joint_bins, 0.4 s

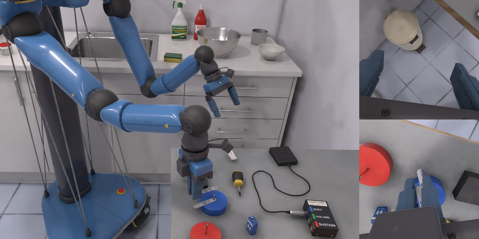R joints 1 57 51 0 -104 119, 732 -230 935, 7 0 -100, -86 50 -6, 12. L joints 1 21 114 0 -104 155, 612 227 946, 52 1 -85, -34 -92 -22, 94. Torso joints 596. Camera 1013 -788 1545, -44 73 -52, 84 54 4

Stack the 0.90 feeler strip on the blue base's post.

128 127 126 128 130 128 0 128 128 128 128 128 128 255 128
